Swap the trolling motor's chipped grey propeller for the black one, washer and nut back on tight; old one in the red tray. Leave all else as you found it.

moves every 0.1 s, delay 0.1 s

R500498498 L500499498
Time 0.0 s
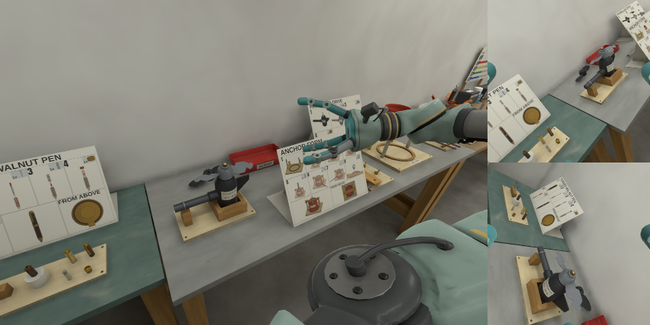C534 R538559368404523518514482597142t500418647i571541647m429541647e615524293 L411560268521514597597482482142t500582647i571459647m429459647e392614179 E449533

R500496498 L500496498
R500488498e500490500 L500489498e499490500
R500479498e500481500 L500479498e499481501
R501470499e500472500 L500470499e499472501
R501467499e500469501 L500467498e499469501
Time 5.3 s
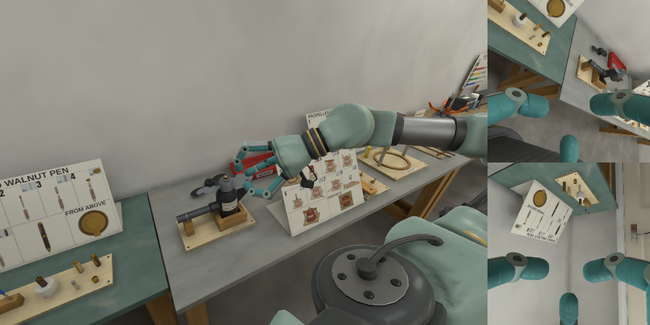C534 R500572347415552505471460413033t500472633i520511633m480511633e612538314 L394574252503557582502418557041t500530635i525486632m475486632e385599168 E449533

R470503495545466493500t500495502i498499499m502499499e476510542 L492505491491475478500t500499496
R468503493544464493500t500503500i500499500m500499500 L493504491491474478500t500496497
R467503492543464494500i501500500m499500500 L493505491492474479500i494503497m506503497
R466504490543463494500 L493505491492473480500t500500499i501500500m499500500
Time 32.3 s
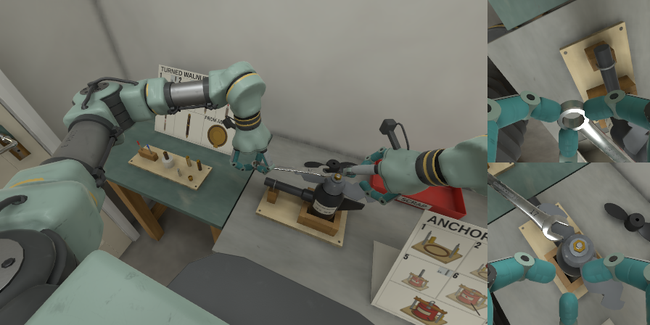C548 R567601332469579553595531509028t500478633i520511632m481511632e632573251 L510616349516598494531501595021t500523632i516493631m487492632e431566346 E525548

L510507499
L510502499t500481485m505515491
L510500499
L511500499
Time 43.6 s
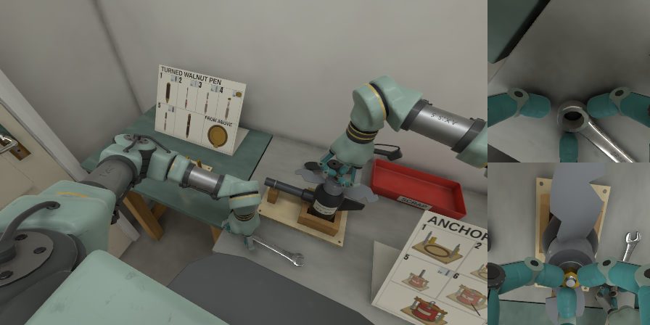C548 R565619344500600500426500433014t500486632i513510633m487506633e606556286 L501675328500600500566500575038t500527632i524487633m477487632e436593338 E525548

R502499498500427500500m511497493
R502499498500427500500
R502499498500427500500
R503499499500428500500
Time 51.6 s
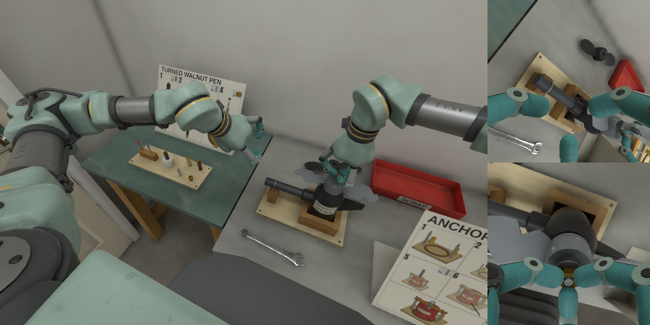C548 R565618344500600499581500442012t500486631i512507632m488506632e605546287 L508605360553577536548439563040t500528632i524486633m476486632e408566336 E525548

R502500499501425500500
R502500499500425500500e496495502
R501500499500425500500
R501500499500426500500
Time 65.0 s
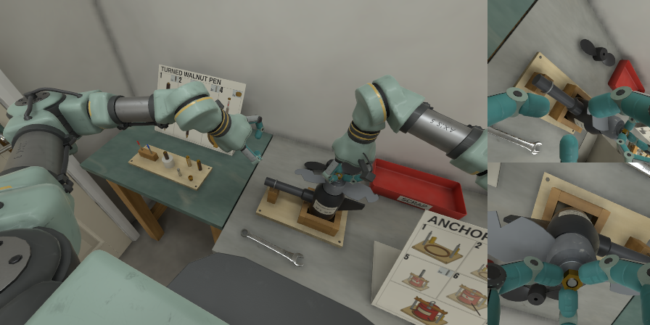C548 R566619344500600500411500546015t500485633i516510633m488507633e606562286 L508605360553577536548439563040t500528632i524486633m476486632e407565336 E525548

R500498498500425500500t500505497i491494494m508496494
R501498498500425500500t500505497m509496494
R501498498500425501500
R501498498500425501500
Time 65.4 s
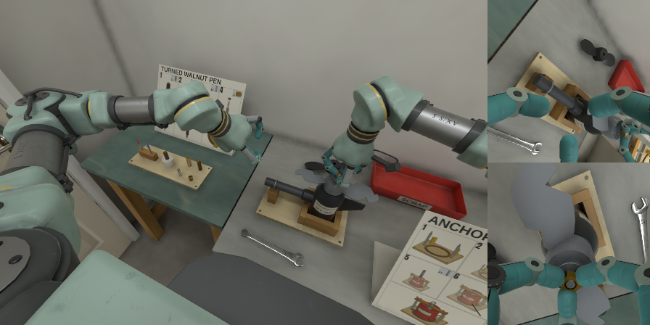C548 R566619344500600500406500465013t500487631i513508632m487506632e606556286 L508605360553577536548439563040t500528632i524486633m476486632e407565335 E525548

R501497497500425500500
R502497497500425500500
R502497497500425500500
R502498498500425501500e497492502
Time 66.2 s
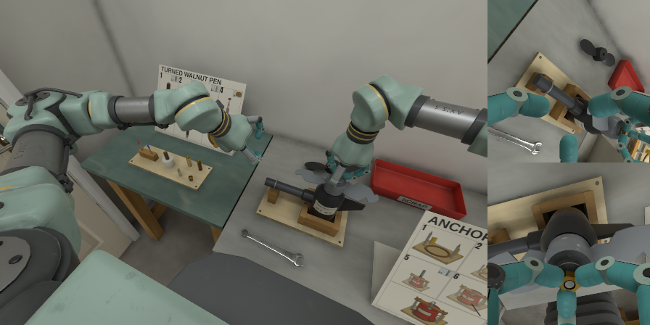C548 R565619344500600499547500412013t500486632i513508632m487505632e605548286 L508605360553577536548439563040t500528632i524486633m476486632e408565336 E525548

R503498498500425500500
R503498498500426500500
R503498499500426500500
R503497499500425500500
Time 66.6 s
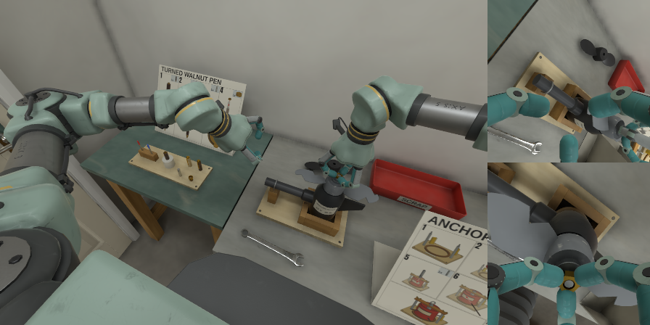C548 R565619344500600500597500477012t500486632i513507632m487505632e605544287 L508606360553577536548439563040t500528632i524486633m476486632e408566336 E525548

R503497499500425500500i492497496
R502497499500425500500
R502497499501427501500
R502497499500434501500
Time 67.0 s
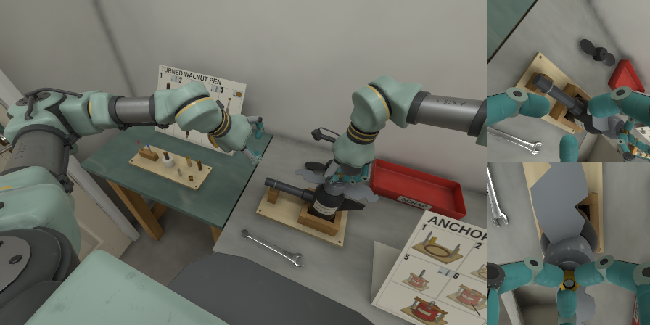C548 R565619343500600499587500549012t500486632i513507632m488505632e604541287 L508605360553577536548439563040t500528632i524486633m476486632e408566336 E525548

R502497499500445500500
R502498499500464500500
R502498499501481500500
hold
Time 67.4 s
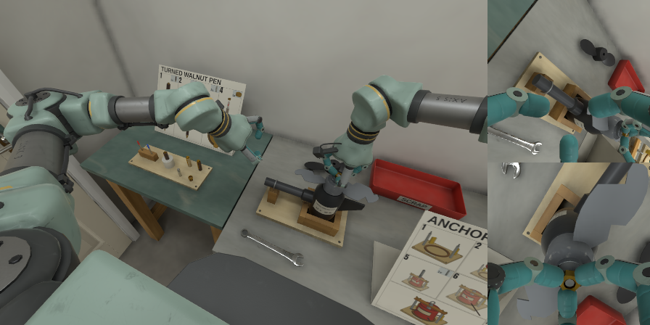C548 R565619343500600499533501594012t500486632i513507632m488505632e603539287 L508605360553577536548439563040t500528632i524486633m476486632e407565336 E525548

hold
hold
R502498499500508500500t500504498i493498496m507497496
R502498499500518500500t500501499i498499499m502499499
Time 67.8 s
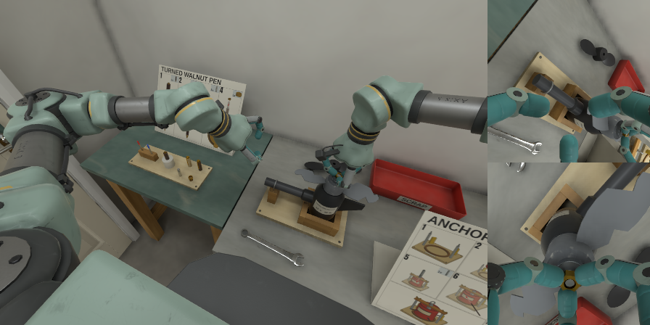C548 R565619344500600500522500597012t500486632i514507632m488506632e603539287 L508605360553577536548439563040t500528632i524486633m476486632e407566336 E525548

R502498499500534500500t500499500i501500500m499500500
R501498499500549500500t500498500i502501500m498501500e501510501
R501498499500562500500t500497500i502502500m497502500
R500498499500570500500t500497500i502502500m496502500
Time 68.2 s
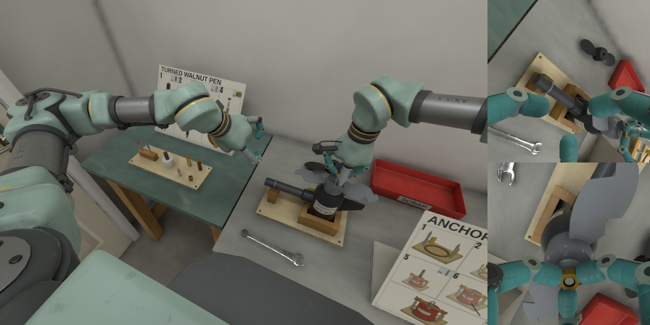C548 R566619344500600500550500587015t500484632i515507633m487506632e603540287 L508605360553577536548439563040t500528632i524486633m476486632e407566336 E525548

R500499499500574499500
R500499499500575499500t500499499
R500499498500576500500
R500498498500576500500m499501500
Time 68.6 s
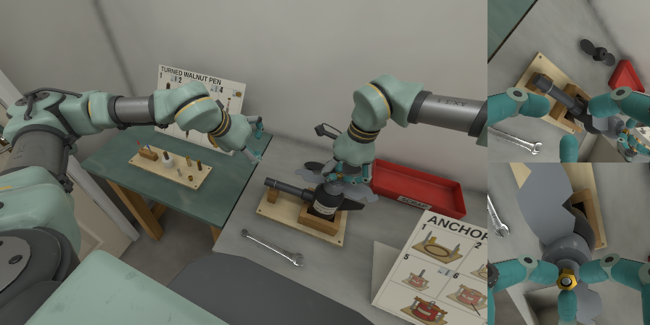C548 R566618344500600500597500524022t500481632i517509633m484508632e604543287 L508605360553577536548439563040t500528632i524486633m476486632e407565336 E525548

R500498498501576500500
R501499498500576500500t500500501m500501500
R501499498500576500500m500501500
R501499498500576500500
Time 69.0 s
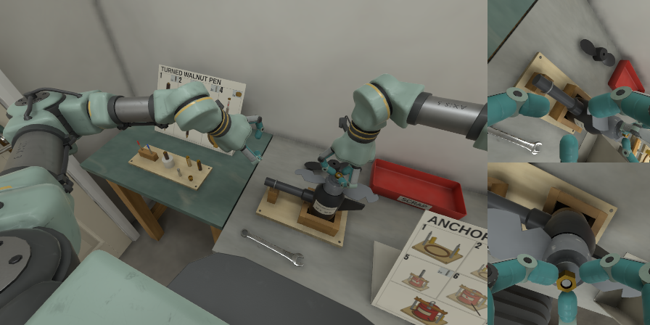C548 R565618344500600500581500442023t500481632i517509633m483509632e605545286 L508605360553577536548439563040t500528632i524486633m476486632e407565336 E525548

R500499498500576500500
R500498498500575499500e499515502
R500498498500575500500
R500499498500576500500
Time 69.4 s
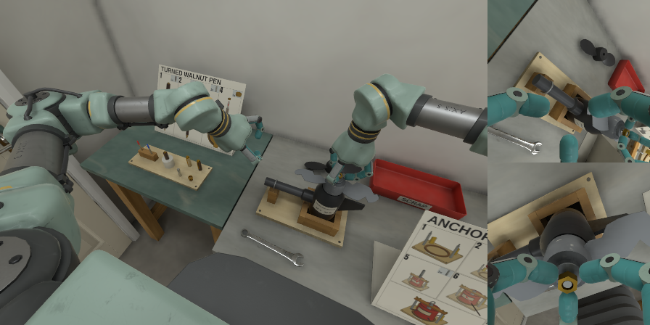C548 R566618344500600500519500402023t500481633i517509633m483509632e606549286 L508605360553577536548439563040t500528632i524486633m476486632e407565336 E525548

R501499498500576500500
R500499498500576500500
R500498498500576500500
R500499499500576500500
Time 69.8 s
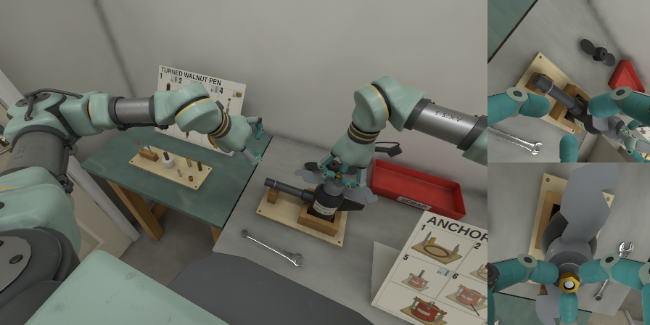C548 R566619344500600500439500421023t500481633i517509633m483509632e606554286 L508606360553577536548439563040t500528632i524486633m476486632e407566336 E525548

R500499498500576500500
R501499498500575500500
R500498498500575499500
R501499498500574499500
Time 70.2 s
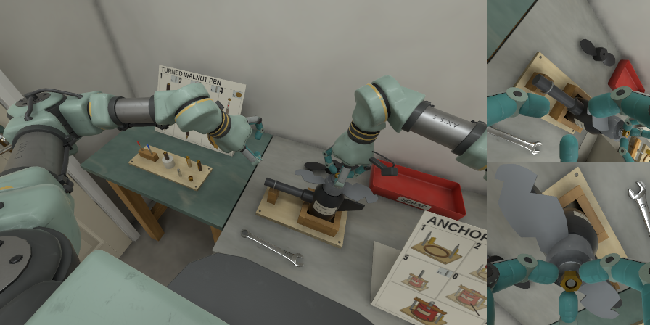C548 R566619344500600500400500495023t500481633i517509633m483509632e606559286 L508606360553577536548439563040t500528632i524486633m476486632e407566336 E525548

R500499499500567500500
R500499499500556500500
R500498499500536500500
R500499498500519500500
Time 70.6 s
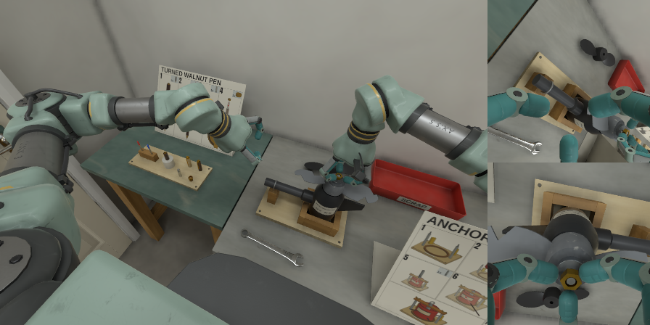C548 R566619344500600500433500574023t500481633i517509633m483509632e606563285 L508606360553577536548439563040t500528632i524486633m476486632e407566336 E525548

hold
R501499498
hold
hold
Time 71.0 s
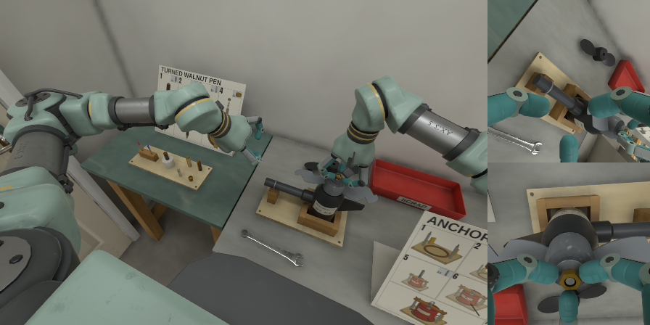C548 R566619344500600500446500584023t500481633i517509633m483509632e605565285 L508606360553577536548439563040t500528632i524486633m476486632e407566336 E525548

R501498498500499500500t500505500i495498499m504498500
R500498498500497500500
R500499498500491500500t500505500i495498500m504498500
R500499499500482500500t500504500i500500499m504498500
R501499499501466500500t500499500m504498500
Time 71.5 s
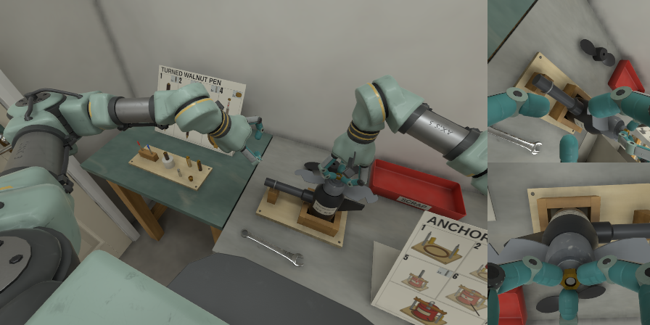C548 R566619344500600500445500583016t500485633i515509633m486508632e605564286 L508606360553577536548439563040t500528632i524486633m476486632e407566336 E525548

R501498499500452500500t500500499i498498498m501500499e499493502
R501499498500439500500t500503497i493496497m504498497
R500499498500431500500t500506496i491494495m506497495
R501498498500426500500i491494495m507497495
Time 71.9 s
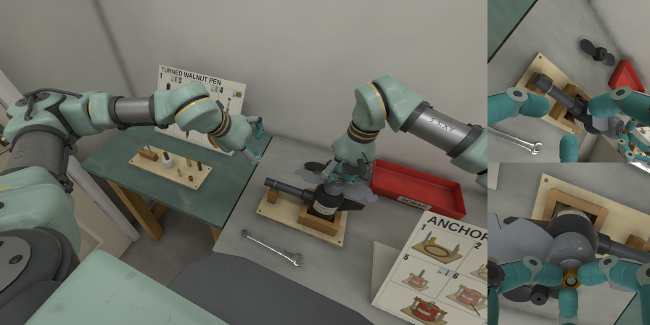C548 R565618344500600500413500549014t500485632i514509632m488507632e606561286 L508605360553577536548439563040t500528632i524486633m476486632e407565336 E525548

R501498498500425501500t500505497i491494494m508496494
R501498498500424500500i491494494m509496494
R501498498500425501500
R501498498500424500500
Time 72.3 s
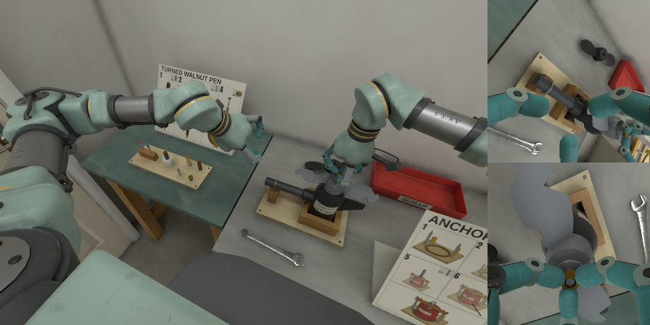C548 R566618344500600500405500468012t500487631i513508632m488507632e606555286 L508605360553577536548439563040t500528632i524486633m476486632e408565336 E525548

R502498498500425500500
R502499498500424500500i492495495
R502499498500425500500
R502499498500424501500
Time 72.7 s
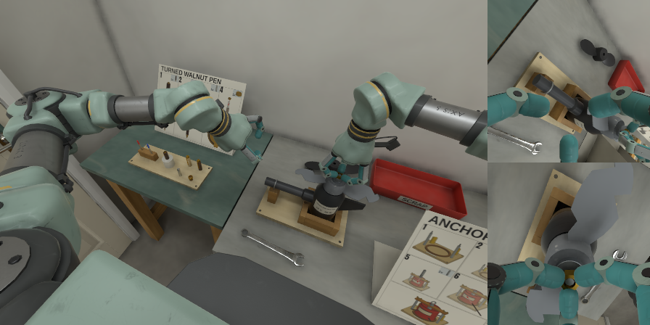C548 R565618344500600500453500412012t500487631i513507632m487507632e606550286 L508605360553577536548439563040t500528632i524486633m476486632e408565336 E525548

R502499498500425501500
R502499498500424501500
R502499498500425500500
R502499498501424500500i492497496m509495493
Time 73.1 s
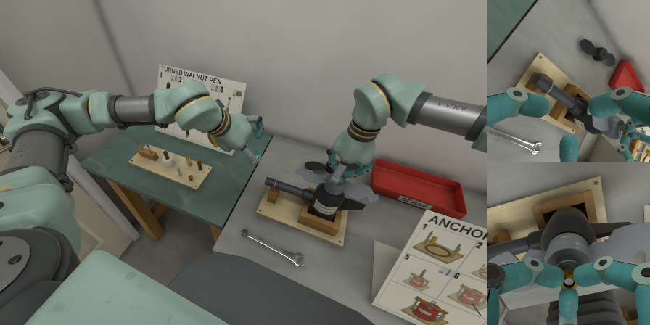C548 R565617344500600500546500411012t500486631i512506632m487507632e605546286 L508605360553577536548439563040t500528632i524486633m476486632e408565336 E525548

R502499498501424500500
R503499498500424500500
R502499499500425500500
R502499499500425500500
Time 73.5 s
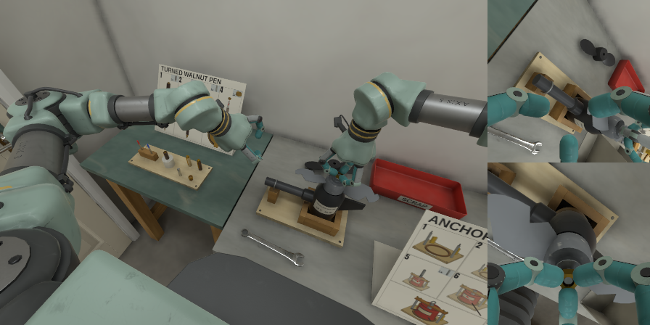C548 R565617344500600500597500476012t500486632i512506632m488506632e605542286 L508605360553577536548439563040t500528632i524486633m476486632e408565336 E525548

R502499499500425500500
R502499498500424500500
R502500498500425500500
R502500498500433500500
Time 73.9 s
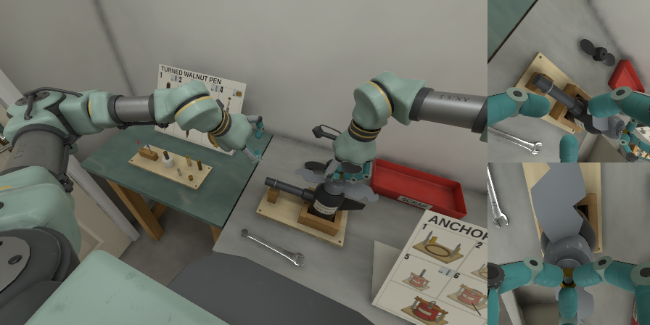C548 R565617344500600500587500548012t500486632i512506632m488506632e604539287 L508605360553577536548439563040t500528632i524486633m476486632e408565336 E525548

R502499498500444500500
R502498498500464500500
R502496498500481500500
R501493498t500506497i492497495m507495495
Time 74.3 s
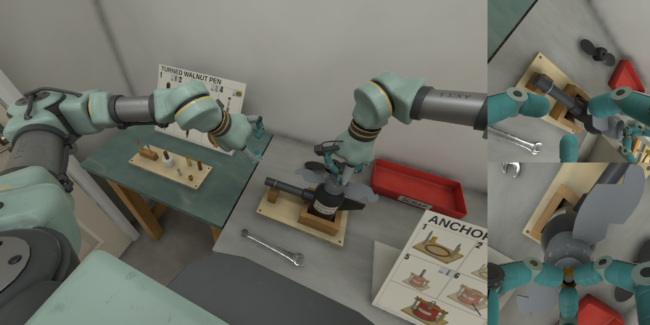C548 R566617344500600500528500596012t500486632i513506633m489506631e603538287 L508605360553577536548439563040t500528632i524486633m476486632e408565336 E525548

R501490498
R501488498
R501489499t500505497i493498495m505495495
R500492499t500504497i494498496m504496496
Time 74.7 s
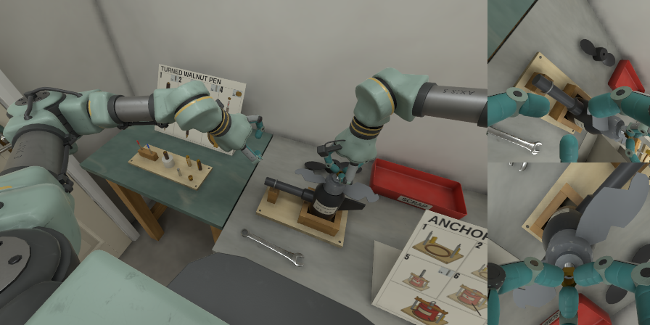C548 R566615344500600500522500598011t500486632i512507633m489506632e603536286 L508605360553577536548439563040t500528632i524486633m476486632e407565336 E525548

hold
Rt500504498i495498497
R500498498
hold
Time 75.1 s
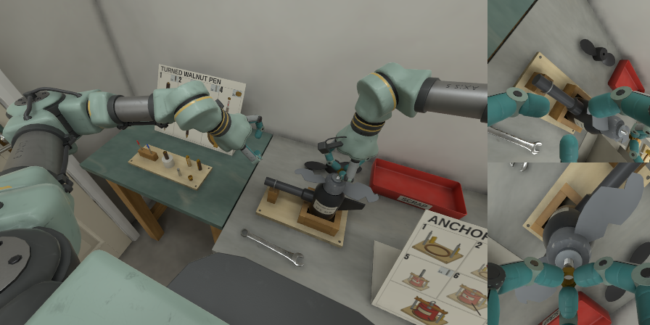C548 R566613344500600500522500598011t500486632i512507632m488506632e603535286 L508605360553577536548439563040t500528632i524486633m476486632e407565336 E525548

hold
R507488493501502500500 L513499495499500501500
R514477487503505500500e517490485 L528499491498500502500
R528468475509513500500 L550499486494501503500
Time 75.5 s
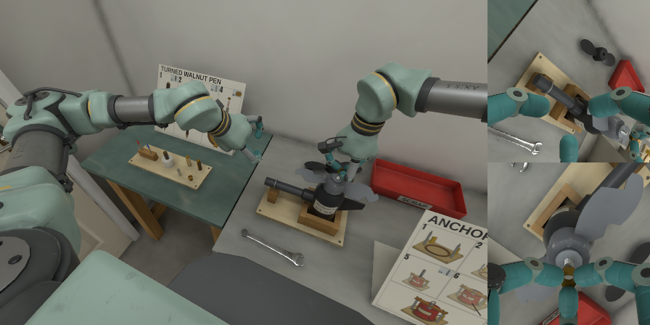C548 R566613344500600500522500597011t500486633i512507632m488506632e603535286 L508605360552577535548439563040t500528632i524486633m476486632e408565336 E525548

R539467465515521501500 L565499481489502504500
R544471460520528503500 L576499479486503504500
R543476460522531505500 L580500477484504504500
R538481463522532507500t500504497m504495497 L578501478484503513500
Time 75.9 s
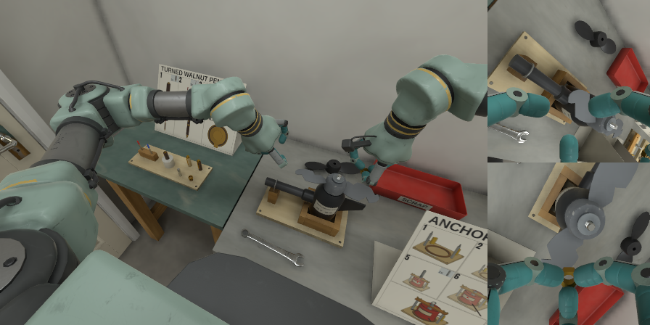C549 R577603335501599514541487590011t500486633i512507632m488506631e618529271 L527606355550583526551447568040t500528632i524486633m476486632e428566344 E525548

R534484466522531509500 L573502480483502524500
R530486470520528510500 L565503482486501532500
R528487472518524510500 L557506484489500534500
R527488473516522510500 L549509486492500531500
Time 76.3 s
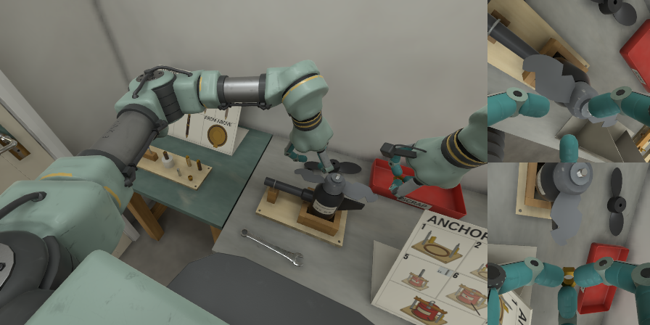C548 R588597325501593538570472565011t500486632i512507632m488506632e633532249 L551607348532595508562473574040t500528632i524486633m476486632e462560349 E525548

R532486468517522511500 L537519489494500523500
R539484463518523513500 L524530492497500514500
R539484463516518511500 L511533496
R533485468511512508500 L503529498500500502500
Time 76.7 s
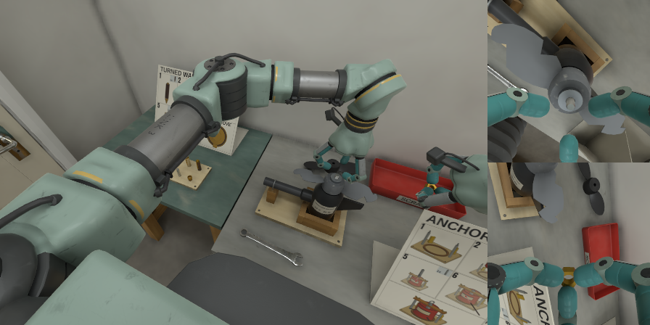C548 R598593316502584555588472539011t500486632i512507632m488506632e640538228 L563613344502600500566499575040t500528632i524486633m476486632e491553341 E525548

R520489480 L499516500
hold
L498502501
hold
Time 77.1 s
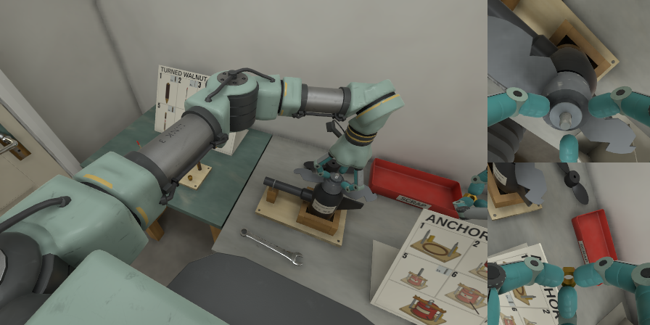C548 R608589308502578563593476527011t500486632i512507632m488506632e642543211 L565621344500600500566500575040t500528632i524486633m476486632e494557340 E525548

R499499499
hold
hold
Ri496497498
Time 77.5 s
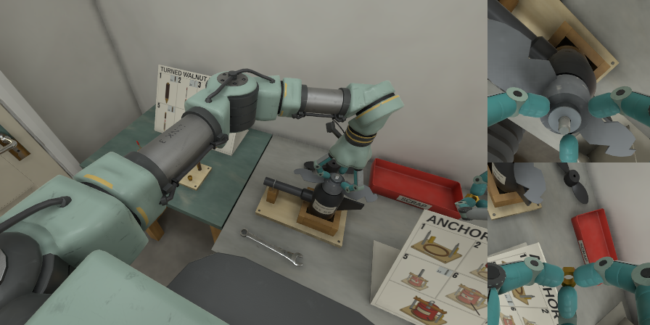C548 R608589308502578562593476527011t500486632i512507632m488506632e642543210 L565621344500600500566500575040t500528632i524486633m476486632e494558340 E525548

R496498500 L497498499
hold
R496498500 L497498499
hold
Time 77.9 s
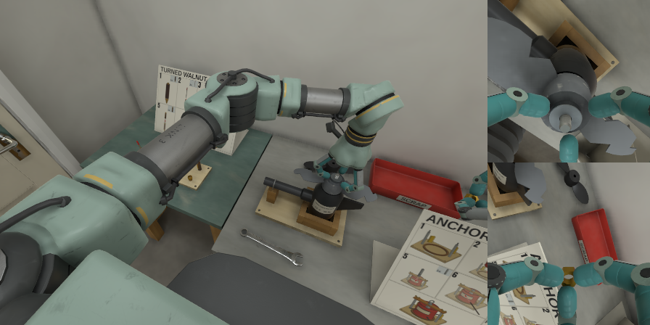C548 R608589308502578562593476527011t500486632i512507633m488505632e642543211 L565621344500600500566500575040t500528632i524486633m476486632e494558340 E525548

L498498499
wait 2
L498500499
L498501498
hold
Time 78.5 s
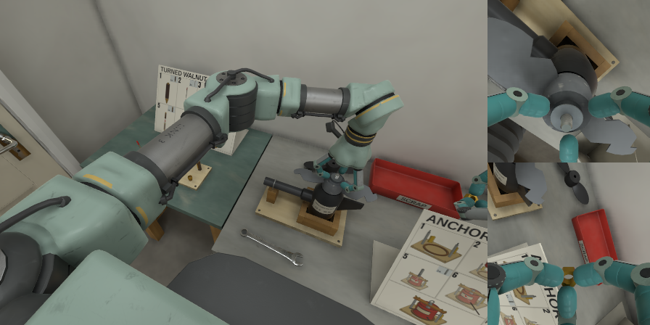C548 R608589308502578562593476527011t500486632i512507633m488505632e642543211 L565621344500600500566500575040t500528632i524486633m476486632e494557340 E525548

hold
L498500498
Ri497496497m504497497 Li500499500
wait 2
Lt500495500i496502500m504502500
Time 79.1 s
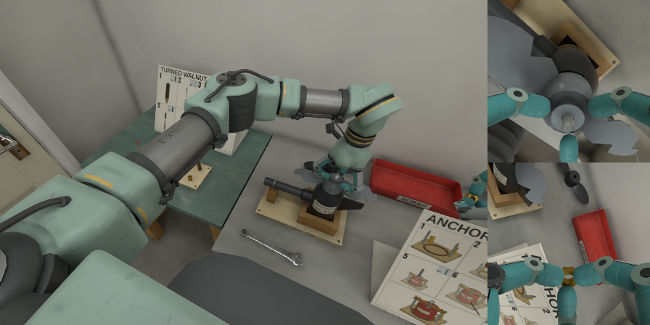C548 R608589308502578562593476527011t500486632i512506633m488505632e642543211 L565622344500600500566500575039t500528632i524487632m476486632e494558340 E525548

hold
hold
Lt500497500i496502500m504502500
Li496502501m504502501
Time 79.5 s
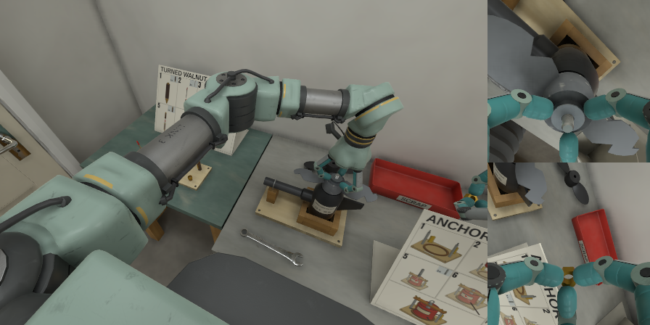C548 R608589308502578562593476527011t500486632i512506633m488505632e642543211 L564622344500600500566500575031t500524632i521488632m479488632e494558340 E525548

Lt500497501i500500501
Lt500502500m504502500
Lm504503500
Lt500500499i499501500m501500500
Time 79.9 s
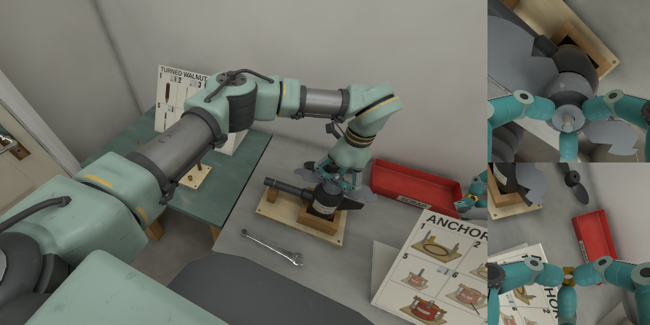C548 R608589308502578562593476527011t500486632i512506633m488505632e642543211 L565622344500600500566500575027t500523633i520489633m483490633e494558340 E525548

Lt500495498i495503497m504502497
Lt500492497i490505495m507504495
Lt500491496i488506493m510506493
L498493499
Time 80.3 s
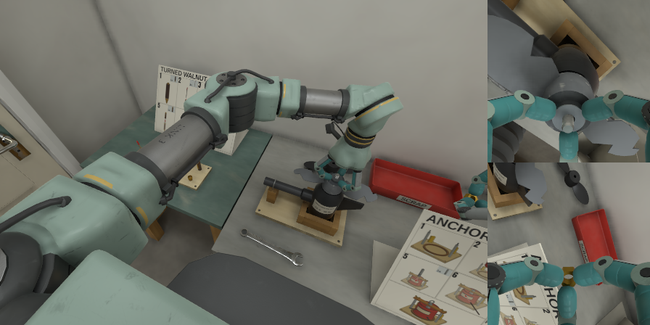C548 R608589308502578562593476527011t500486632i512506633m488505632e642543211 L564622344500600500566500575024t500521632i518489632m485491632e494558340 E525548

L498483499
L498471499i490506494
L499463499
Rt500505496m504498497 L498469491501500498500
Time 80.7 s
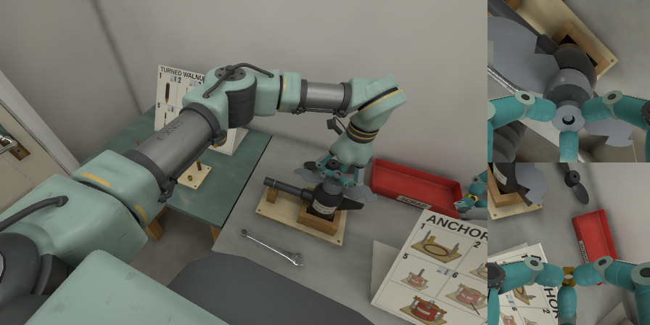C548 R607589308502578562593476527011t500486632i512506633m488505632e642543211 L564617344500600500566500575024t500521632i518489632m485491632e493555340 E525548

L497484475501502494500
L494507460503506487500
L493526450505511478500
L491540446508516472500
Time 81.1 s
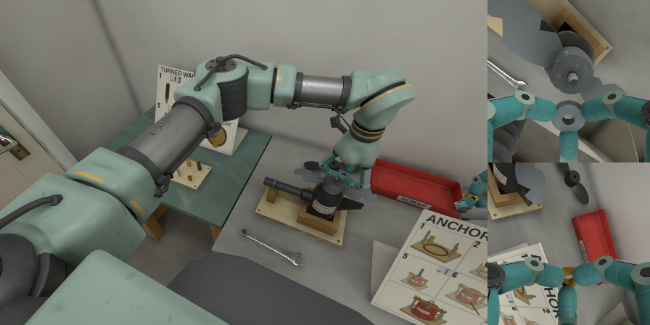C548 R607589308502578562593476527011t500486632i513506633m488506632e642543211 L564613336508600502568493573024t500521632i518489632m485491632e490552342 E525548

L492547443510520469500
L492551441511524474500
L494554442510526487500
L497557446509527503500
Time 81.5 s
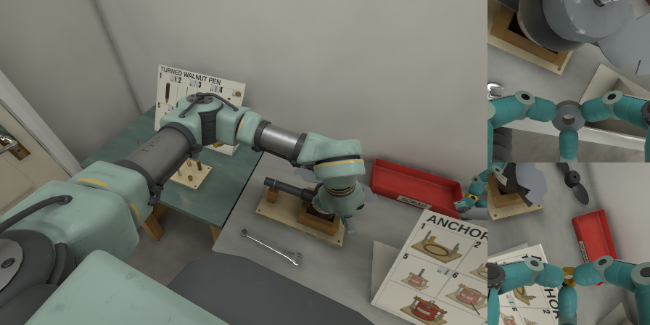C548 R608589308502578562593476527011t500486632i513506633m488506632e642543211 L563628318540591508576463553024t500521632i518489632m485491632e478571345 E525548

L500561452505527520500
L500566460503526530500
L500570469500522533500
L499569477498518528500
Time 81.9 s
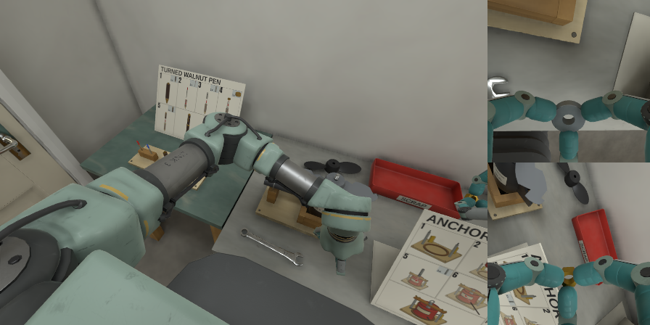C548 R608589308502578562593476527011t500486632i513506633m488506632e642543211 L563647304527596504592473529024t500521632i518489632m485491632e488579339 E525548

L498563485498511519500
L498551492499507510500
L498537497
L498524499500501501500
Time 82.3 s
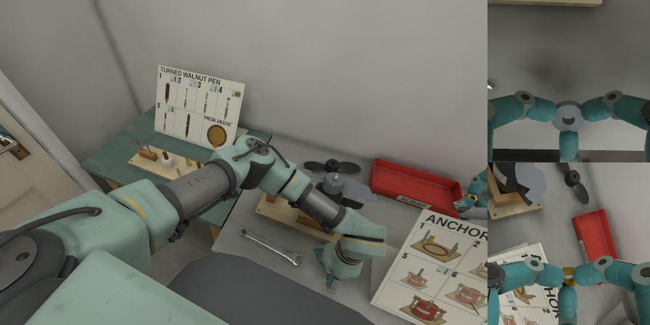C548 R607589308502578562593476527011t500486632i513506633m488506632e642543211 L562668298501600500599499513024t500521632i518489632m485491632e501586328 E525548

Ri495497496
Lm510504494
hold
L499499499
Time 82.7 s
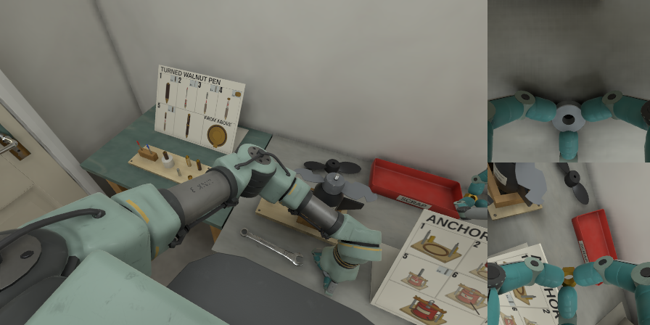C548 R607589308502578562593476527011t500486632i513506633m488506632e642543211 L562675298500600500599500512024t500521632i518489632m485491632e503590326 E525548

hold
Lt500494496i491504495m508505495
Lt500497498i496502498m503502498
L498497500t500501500i501500500m499500500
Lt500502500i502500500m499499500
